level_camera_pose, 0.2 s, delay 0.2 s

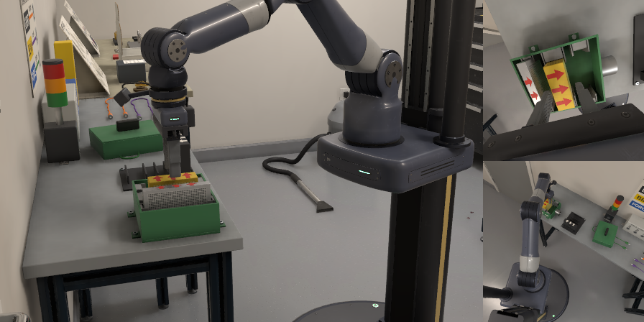R -141 383 1114, 0 100 0, -28 0 96, 44. Base. Camera 493, -1 32 95, 100 2 0
R465596529500600500472500596044 B500500500

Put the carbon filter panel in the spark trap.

R464590540500600500447500585044
